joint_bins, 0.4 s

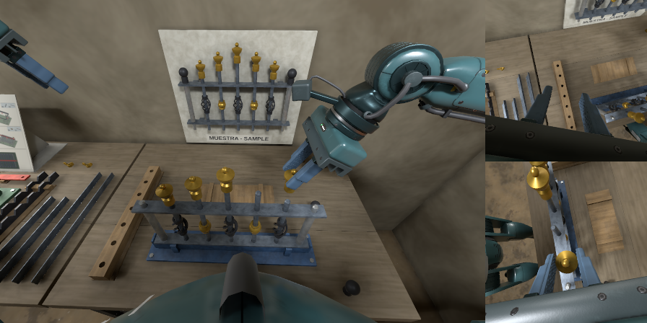R joints 103 54 -88 125 -68 69 -18, 355 -94 302, 1 46 -89, 100 -2 0, 32. L joints 123 70 -94 93 -77 91 -1, 487 375 424, 39 -18 -90, -45 -89 -1, 44. Torso joints 432. Base. Head 0 43. Camera 112 0 565, 73 0 -69, 0 -100 0

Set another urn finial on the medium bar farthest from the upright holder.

137 113 134 130 132 128 149 1 128 128 128 128 128 128 128 102 128 128 128 128 128 128
